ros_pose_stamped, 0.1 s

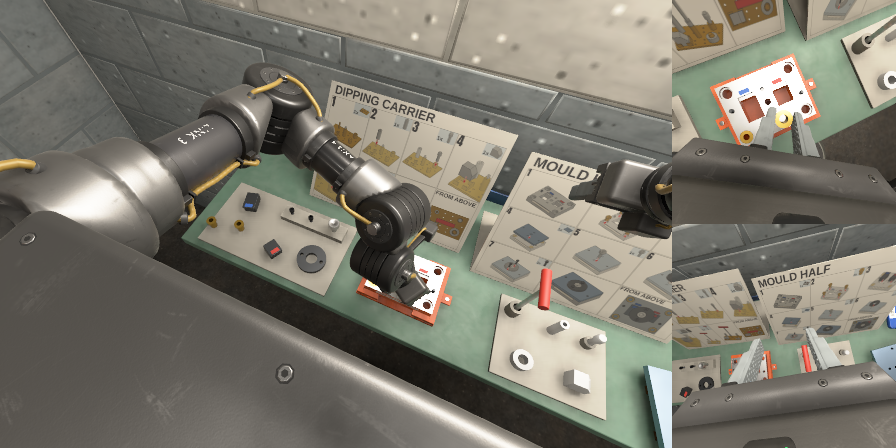R 510 -200 364, 57 3 -82, 6 -100 0, 60. L 406 -5 109, 37 -28 -89, -60 -80 0, 23. Base. Head 25 58. Camera 113 28 731, 48 22 -85, 42 -91 0
right_pose: {position: {x: 0.5104, y: -0.2002, z: 0.3642}, orientation: {x: -0.953, y: -0.027, z: -0.301, w: 0.007}}
right_gripper: {position: 0.0597}
left_pose: {position: {x: 0.4060, y: -0.0047, z: 0.1086}, orientation: {x: 0.922, y: -0.304, z: 0.226, w: 0.076}}
left_gripper: {position: 0.0225}
base: {forward: 0.0000, left: 0.0000, turn_left: 0.000}
head: {pan: 0.432, tilt: 1.017}

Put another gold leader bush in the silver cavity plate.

right_pose: {position: {x: 0.5101, y: -0.1997, z: 0.3647}, orientation: {x: -0.953, y: -0.027, z: -0.301, w: 0.007}}
left_pose: {position: {x: 0.4001, y: -0.0405, z: 0.0995}, orientation: {x: 0.909, y: -0.343, z: 0.220, w: 0.089}}
left_gripper: {position: 0.0115}
base: {forward: 0.0001, left: 0.0000, turn_left: 0.000}
head: {pan: 0.430, tilt: 1.017}
